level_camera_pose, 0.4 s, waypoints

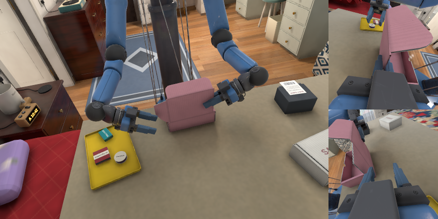R -124 576 563, 91 42 -2, -5 7 -100, 55. L 96 575 654, -91 41 -9, -12 -4 99, 9. Base. Camera 716, -9 66 74, 99 14 0
R469644391591542498495507400055 L524644414409541491488496599009 B500500500

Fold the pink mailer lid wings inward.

R475644404590544504501508400055 L524644414410542490488496599000
